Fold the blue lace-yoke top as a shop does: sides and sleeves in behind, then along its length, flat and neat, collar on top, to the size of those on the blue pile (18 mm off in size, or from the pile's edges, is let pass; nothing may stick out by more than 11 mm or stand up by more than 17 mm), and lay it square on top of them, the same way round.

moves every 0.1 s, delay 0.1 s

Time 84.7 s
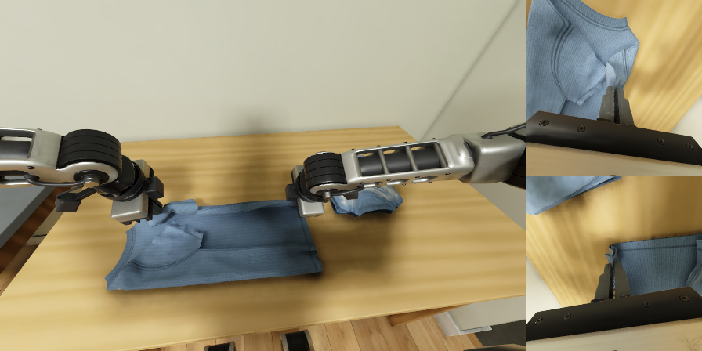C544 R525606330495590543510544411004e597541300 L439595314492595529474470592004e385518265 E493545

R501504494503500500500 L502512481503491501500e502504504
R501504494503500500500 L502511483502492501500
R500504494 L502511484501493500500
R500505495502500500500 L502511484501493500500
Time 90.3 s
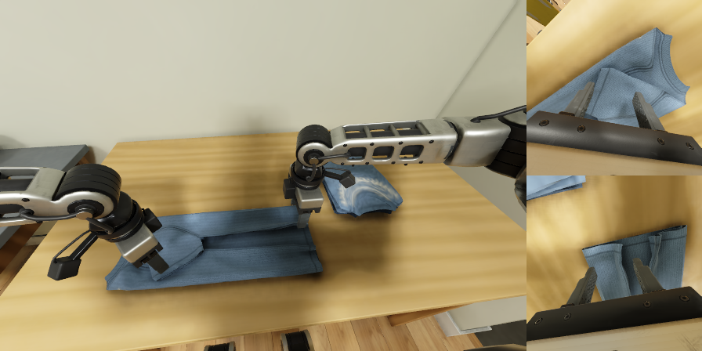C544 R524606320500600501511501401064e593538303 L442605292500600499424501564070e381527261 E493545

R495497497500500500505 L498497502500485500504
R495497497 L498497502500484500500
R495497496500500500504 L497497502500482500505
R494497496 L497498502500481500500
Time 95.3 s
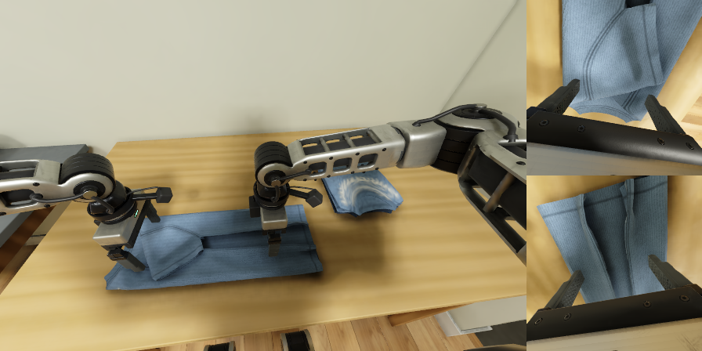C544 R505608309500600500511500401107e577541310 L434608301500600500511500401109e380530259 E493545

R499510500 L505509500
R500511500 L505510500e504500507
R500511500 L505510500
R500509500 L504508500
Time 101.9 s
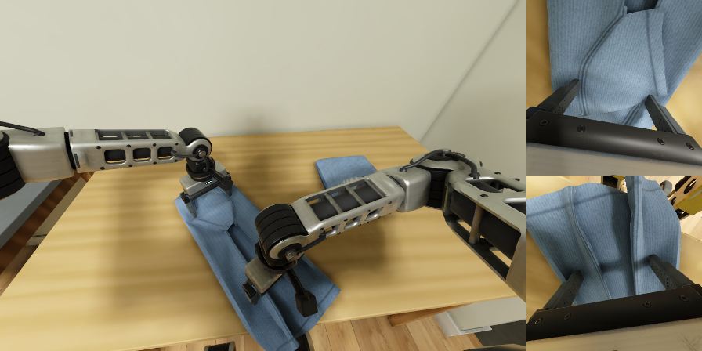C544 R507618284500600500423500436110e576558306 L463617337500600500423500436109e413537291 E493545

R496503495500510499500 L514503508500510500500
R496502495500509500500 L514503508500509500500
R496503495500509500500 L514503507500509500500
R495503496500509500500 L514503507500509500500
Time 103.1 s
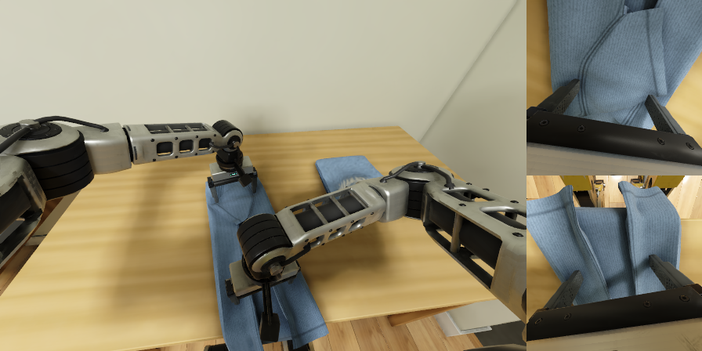C544 R502617280500600500405500469110e569564305 L480617345500600500405500469109e430540297 E493545

R495502499500507500500 L512503503500507500500
R496502500500507500500 L512503503500507500500
R496503500500507500500 L512503503500507500500
R496503500500506500500 L511503502500506499500
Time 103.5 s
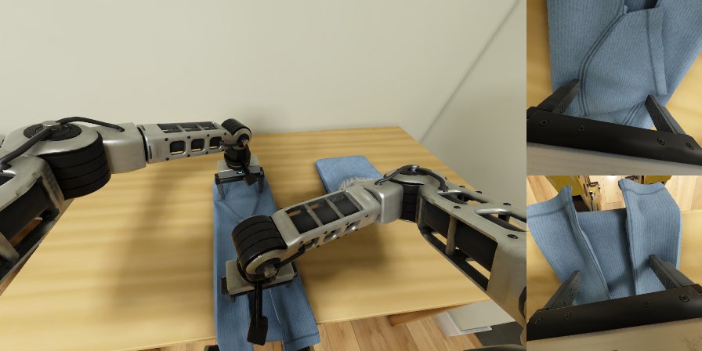C544 R500617279500600500402500479110e568565304 L485617347500600500402500479109e436541298 E493545

R496502500499506500500 L510504502500506499500
R496502500499506499500 L510504502500506500500
R496503500500505499500 L510504501500505500500
R497503500500504500500 L508504501500504500500
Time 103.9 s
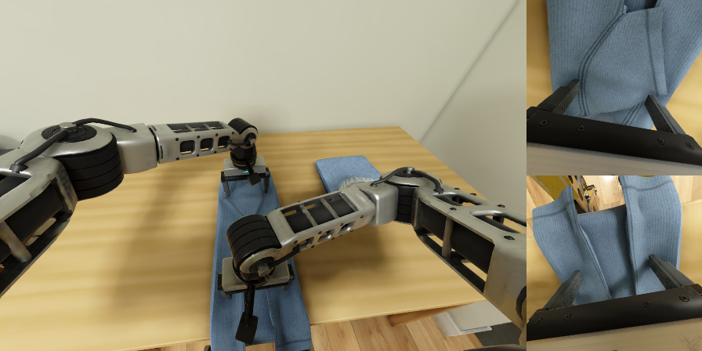C544 R498617279501600499401501487110e566566304 L489617348500600500401500487109e440542299 E493545

hold
hold
hold
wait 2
R500497501 L501498500
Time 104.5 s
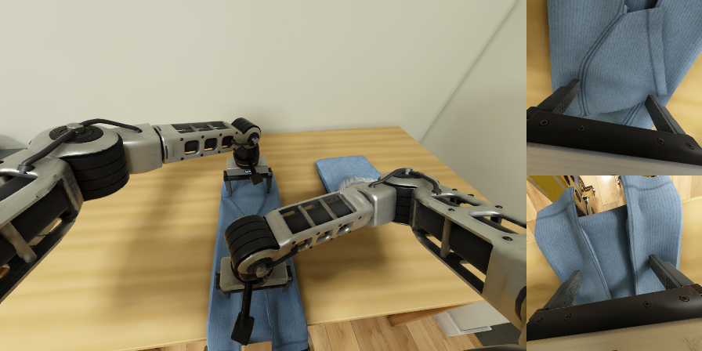C544 R497618279500600499401500489110e565567304 L490617348500600500401500489109e442542299 E493545

R500490501500500500490 L500491500500500500490
R501482501 L499482501501500500490
R502476502500501500470 L498475502501500500490
R504472506e502482508 L494471505500500500471
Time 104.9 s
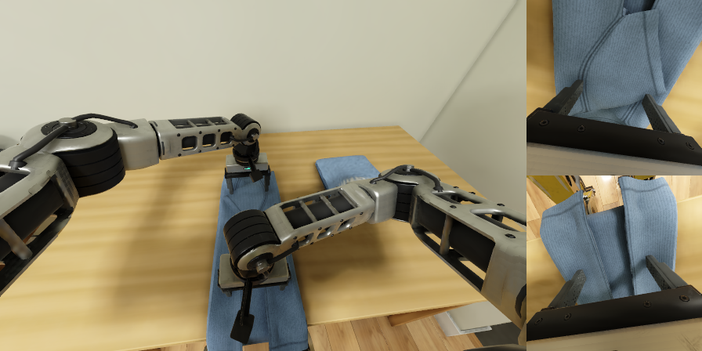C545 R498613279500600499401500489100e565565304 L490613348500600500401500489099e440540299 E493545

R507471509500500499469e505471512 L491471507499500500460
R509473511e509472510 L489474509500500500460
R509479511e510482505 L489479509500500500482
R506488507 L492488505
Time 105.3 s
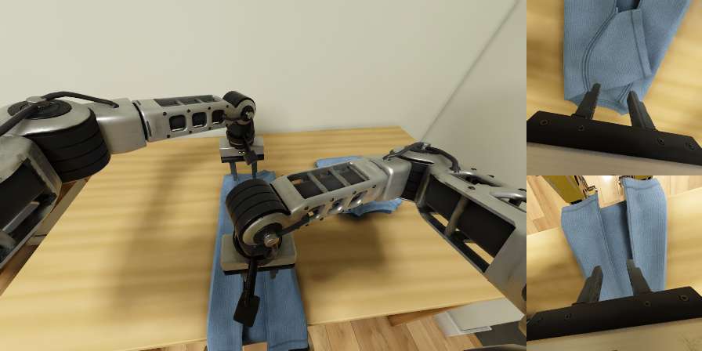C544 R500601283501600500401501490040e567556308 L487601351500600501401500489044e438534299 E493545

R503496503 L497496502
hold
hold
hold
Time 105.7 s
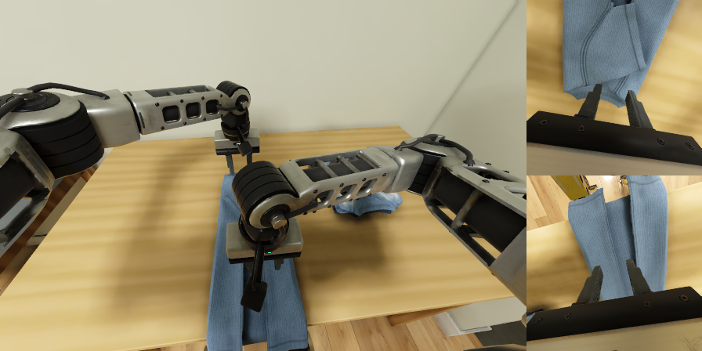C544 R502598285501600499401501490040e569553309 L484598352500600500401500489040e437532299 E493545

hold
R499501500
L500501499
R500501499
L500501500
hold
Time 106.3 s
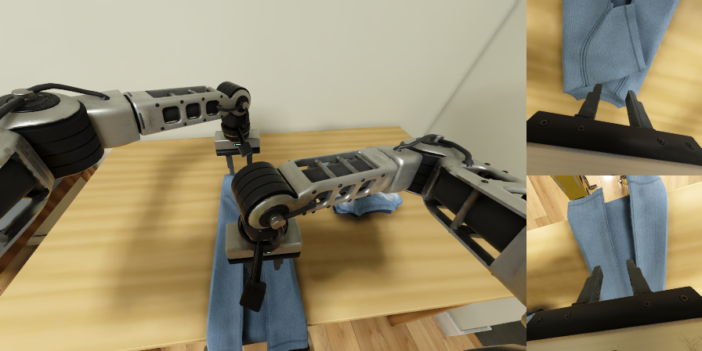C544 R502598284501600499401501490040e569553309 L484598352500600500401500489040e437532299 E493545

hold
L501500500
L503501499500501498500
L507502498499501496500
L512504498498502493500e501503500
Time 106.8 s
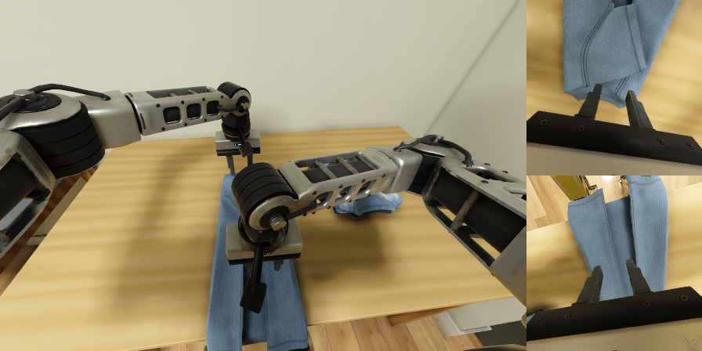C544 R502598284501600499401501490040e569553309 L485598352501600500401501490040e437532299 E493545

L518505497498503490500e501501500
L522505496498503487500e498504499
L526504495498503484500e498505500
L531503495499502481500e497505500
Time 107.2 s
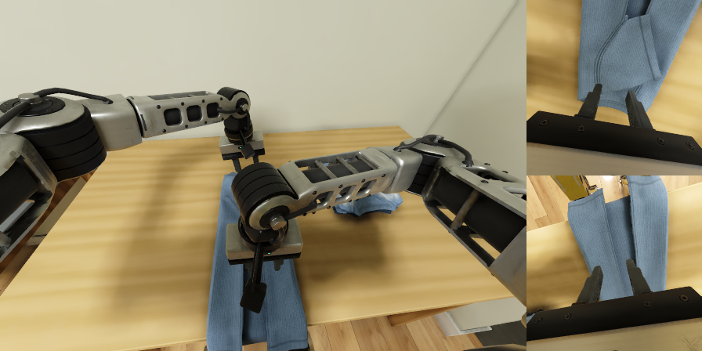C544 R502598284501600499401501490040e569553309 L492600350515599497401515493040e437534299 E493545

L534501496499502479500e498508500
L536498498500501477500e498508500
L537495502501499476500e498509499
L537491506502496474500e499510500
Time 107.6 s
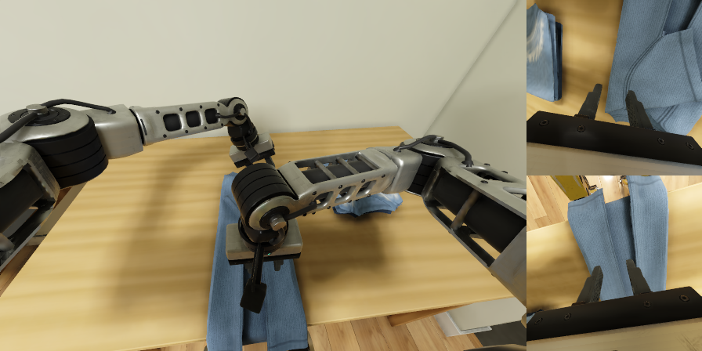C544 R502598284501600499401501490040e569553309 L507601349544590495410544496040e436536299 E493545

L535488511502493473500e499510499
L530487516503490474500e498511498
L524486522505486475500e497512499
L518484529506482477500e496512498
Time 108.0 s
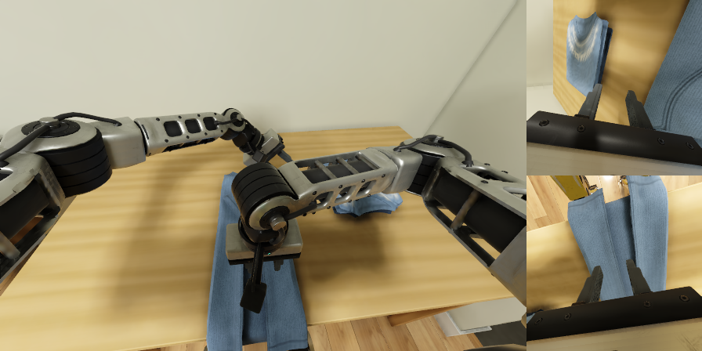C544 R502599284501600499401501490040e569554309 L522596353574567503434574491040e436541298 E493545

L516482533507480478500e500514498
L519477535509478479500e505515498
L518477535510476482500e510516498
R500500500 L512483533508474487500e512516498
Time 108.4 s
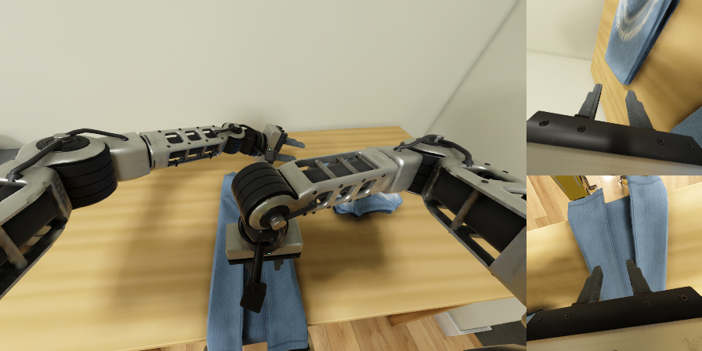C544 R502598284501600499401501490040e569553309 L530588367587538533465593485040e437546297 E493545

L504494530503473493500
L497509523497474499500e513517496
L492521514492475504500e512516496
L486527507486477508500e509509497
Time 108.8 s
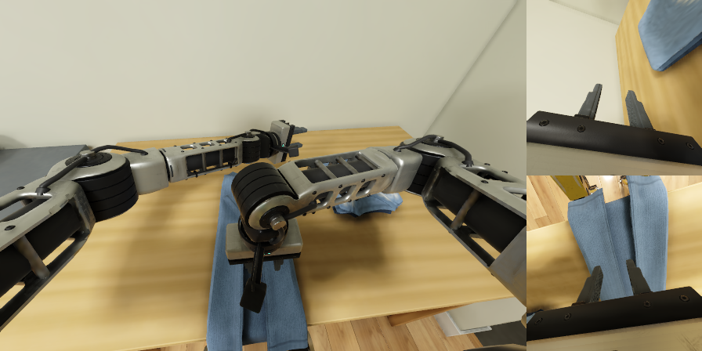C544 R502598284501600499401501490040e569553309 L532585380571526565483596480040e442553296 E493545

L479521505482480509500e506500500
L472512504480483509500e501490503
L471506498479485509500e499484505
L473505490477488508500
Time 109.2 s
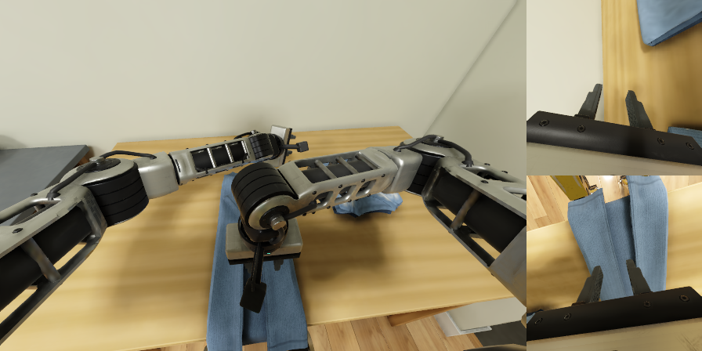C544 R502598284501600499401501490040e569553309 L523594382545551573481586452040e444553296 E493545

L478504483477491508500
L478503478477493508500
L473504477476493508500
L460506482476491509500e496485503
